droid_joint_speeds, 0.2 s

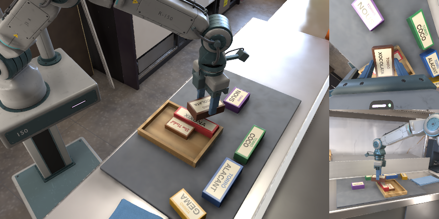R joints -29 42 16 76 -13 64 -28, 534 377 99, 1 -1 -100, 96 -26 1, 56. Torso joints 543. Camera 911 -83 680, -54 44 -72, 64 77 -1

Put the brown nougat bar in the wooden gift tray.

[0.58, -0.01, 0.26, 0.15, -0.15, -0.06, -1.48, 0.58, 0.000]
